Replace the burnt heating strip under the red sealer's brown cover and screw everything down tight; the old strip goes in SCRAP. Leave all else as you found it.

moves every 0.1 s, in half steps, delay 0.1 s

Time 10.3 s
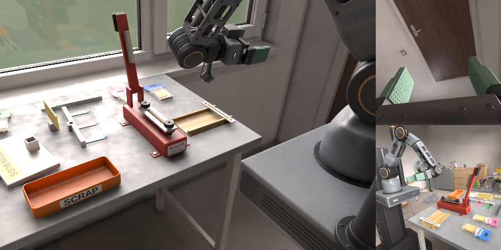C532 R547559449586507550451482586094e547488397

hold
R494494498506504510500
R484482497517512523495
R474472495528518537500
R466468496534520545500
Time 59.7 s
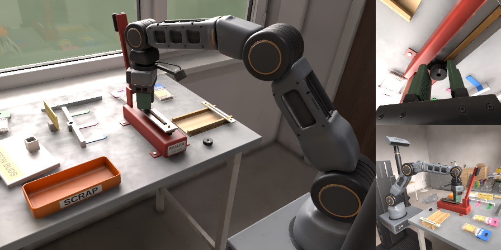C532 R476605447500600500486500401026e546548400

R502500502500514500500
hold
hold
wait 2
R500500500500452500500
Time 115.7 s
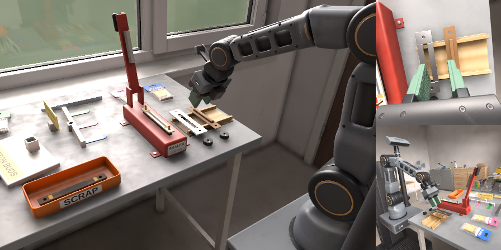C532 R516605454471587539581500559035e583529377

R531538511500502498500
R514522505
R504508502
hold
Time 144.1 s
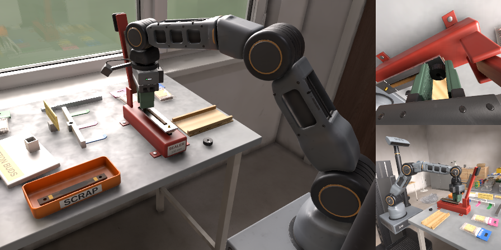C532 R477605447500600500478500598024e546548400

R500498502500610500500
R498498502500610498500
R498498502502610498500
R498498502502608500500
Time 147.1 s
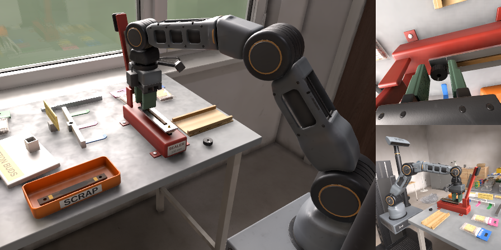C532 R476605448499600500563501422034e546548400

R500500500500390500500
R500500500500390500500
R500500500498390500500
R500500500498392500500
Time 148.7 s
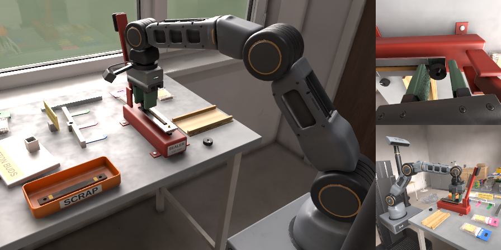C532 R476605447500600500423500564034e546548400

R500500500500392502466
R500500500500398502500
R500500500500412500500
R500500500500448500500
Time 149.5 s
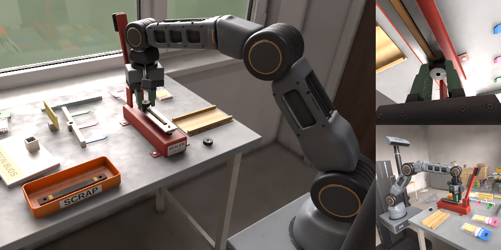C532 R476605447500600501406500466025e546548400

hold
R502500500500546500500
R502500500500594500500
R500500500500610500500
R500500500500612500500
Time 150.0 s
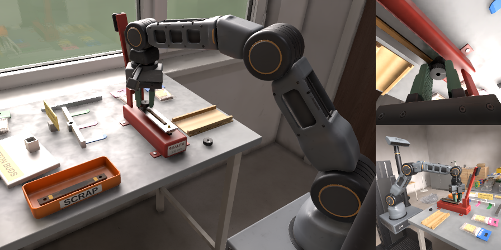C532 R476605447500600500400500510025e546548400

R500500500500610498500
R500500500500610498500
R500500500500610498500
R500500500500610498500
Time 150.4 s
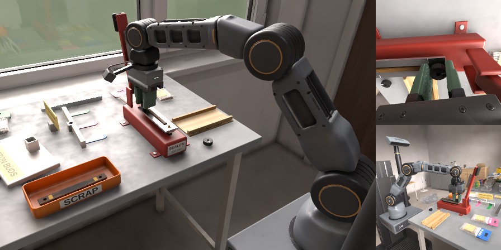C532 R477605447500600500440499580025e546548400

R500500500500610498500
R500500502500610500500
R498500502500610500500
R498500502500608500500
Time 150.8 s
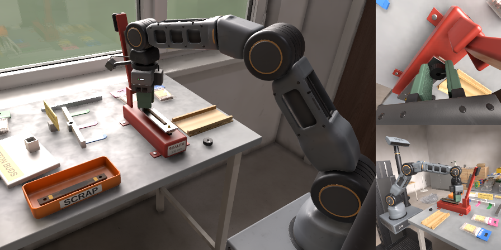C532 R477605447500600500520500598025e546548400

R498500502500608500500
R498500502500610500500
R500500502500610498500
R500500502500610498500
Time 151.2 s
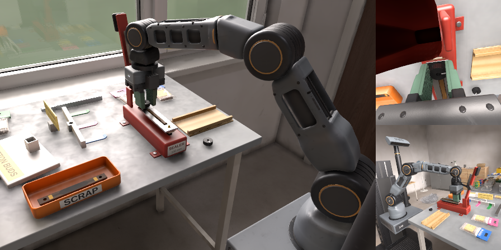C532 R476605447500600500586500552025e546548400

R500500504502610498500
R500500504502610498500
R500500504502610498500
R500500504502608498500
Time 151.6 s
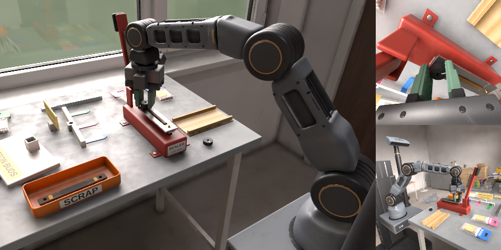C532 R476605447499600500596501471025e546548400

R500500504502608498500
R502500502500610498500
R502500502500612498500
R502500502500610498500
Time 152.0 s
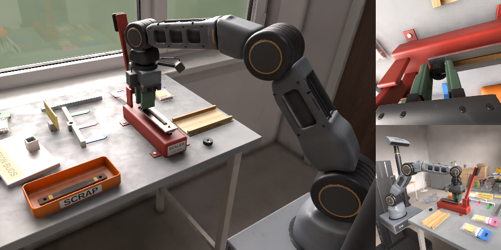C532 R476605447499600500544501410025e546548400

R502500502500602498500
R502500502500586498510
R502500502500552498500
R502500502500520498500
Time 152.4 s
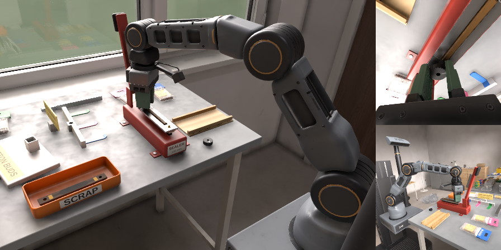C532 R476605447499600500476500403025e546548400

hold
hold
hold
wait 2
R500500500500454500500
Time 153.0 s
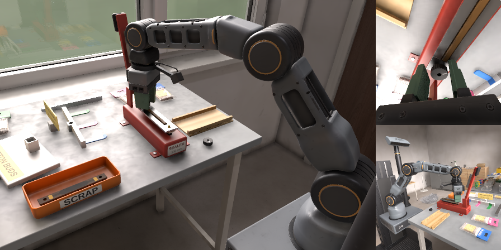C532 R476605448500600500472500404035e546548400

R500500500500406500500
R500500500498390500500
R500500500498390500500
R500500500500392502500
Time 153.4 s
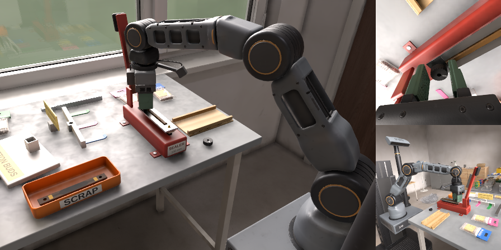C532 R476605447500600500526500404035e545548400

R500500500500390502500
R500500500500390500500
R500500500500392500500
R500500500498392500500
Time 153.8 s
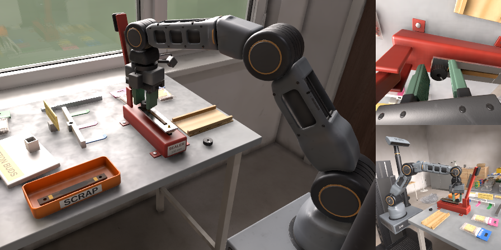C532 R476605448500600501589500455035e546548400

R500500500498390500500
R500500500500390500500
R502498500500390502500
R500500500500390502500
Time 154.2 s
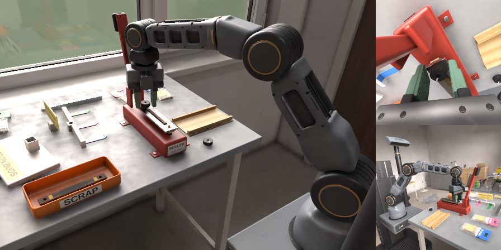C532 R476605447500600500594500535035e545548400

R500500500500390500500
R500500500500390500500
R500500500500390500500
R500500500500392500500
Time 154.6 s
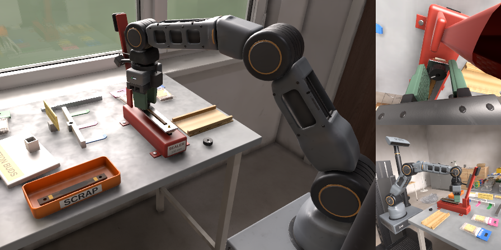C532 R476605447500600500537500593035e546548400

R500500500500392500500
R500500500500390500500
R500500500500390500500
R500500500498390500500
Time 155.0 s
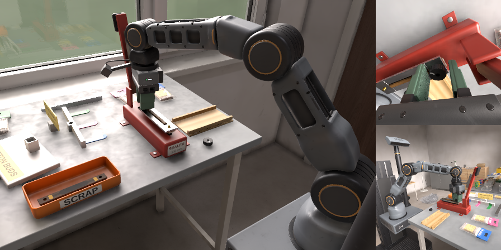C532 R476605447500600501456499590035e546548400

R500500500498390500500
R500500500500390502500
R500498500500392502465
R502498500500398500500
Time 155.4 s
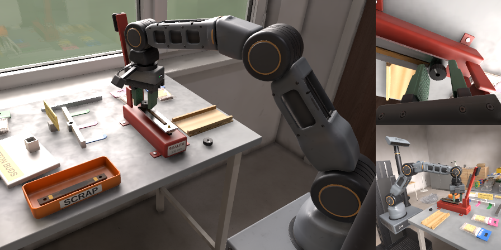C532 R476605447500600500404500528035e545548400

R500500500500412500500
R500500500500448500500
R502500500500482500500
hold
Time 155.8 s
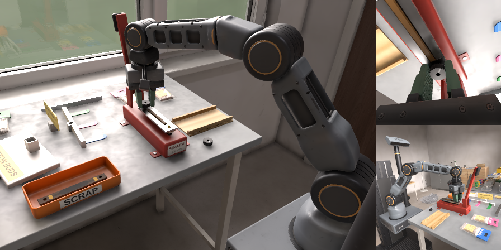C532 R476605447500600500405500467023e546548400

R502500500500500500500
hold
hold
R500500500500546500500
R500500500500594500500
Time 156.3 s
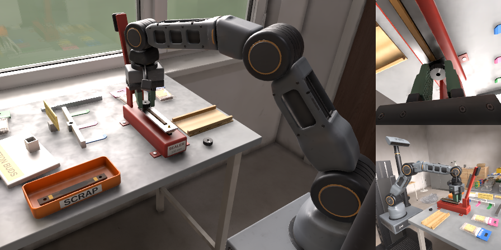C532 R476605447500600500405500470023e546548400

R500500500500610500500
R500500500500608500500
R500500500500608500500
R500500500500610498500
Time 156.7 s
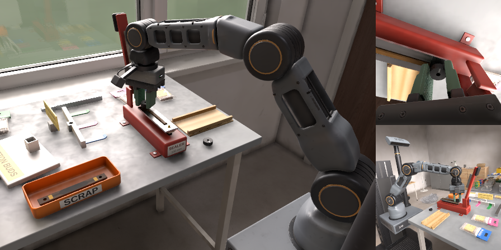C532 R476605447499600500413499549023e546548400

R500500500500610498500
R500500500500610498500
R500500502500610498500
R500500502500610498500
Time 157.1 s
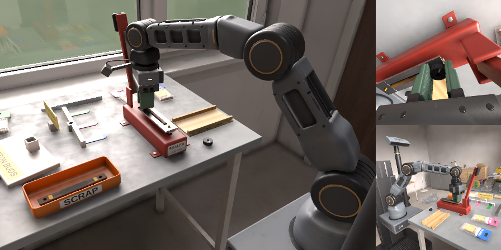C532 R477605447499600500478500598023e546548400

R500500502500610498500
R500500502500610498500
R500500502500610498500
R500500502500610498500
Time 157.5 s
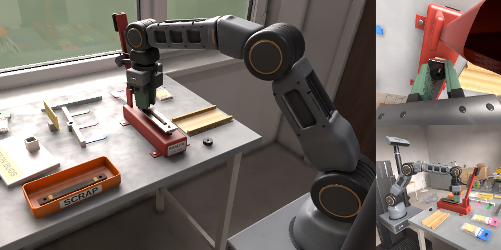C532 R477605447500600500557500582023e546548400

R500500502500610498500
R500500502500610498500
R500500502502610498500
R500500502502610498500
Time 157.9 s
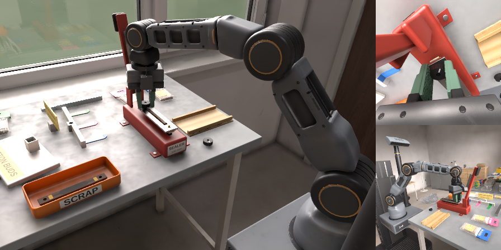C532 R476605447499600500599501513023e546548400

R500500502500610498500
R500500504500608498500
R502500504500608498500
R502500502500610498500
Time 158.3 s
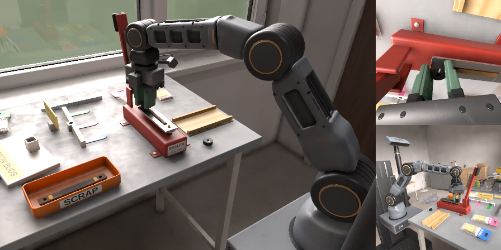C532 R476605447499600500576501436023e546548400

R502500502500610498500
R502500502500608498500
R502500502500600496500
R502500502500588498511
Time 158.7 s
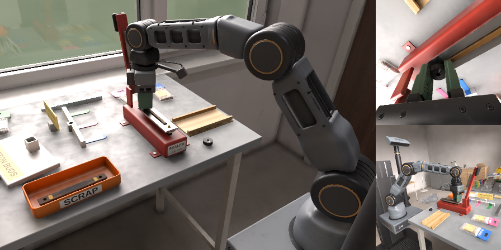C532 R476605447499600501505501400023e546548400

R502500502500554498500
R502500502498520498500
hold
hold
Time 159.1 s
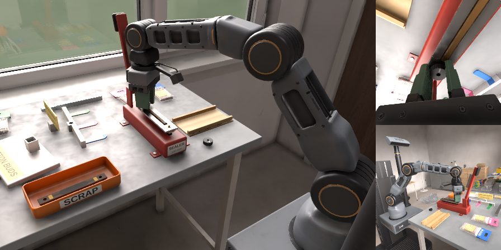C532 R476605447500600500472500404029e546548400

hold
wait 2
R500500500500454500500
R500500500500408500500
R500500500500392502500
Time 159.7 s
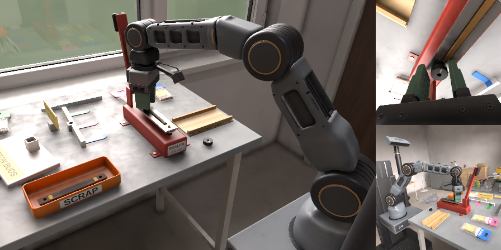C532 R476605448500600500486500401034e545548401

R500500500500390502500
R500500500500390500500
R500500500500390500500
R500500500500392500500
